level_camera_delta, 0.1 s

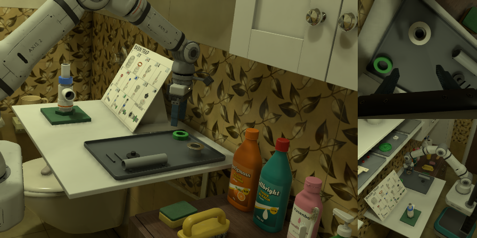R 37 411 1243, -1 100 0, -29 -1 -96, 76. Base. Camera 525, 3 31 95, 100 -9 0

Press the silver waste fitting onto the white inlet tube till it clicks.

R541518478500490499500 B500500500
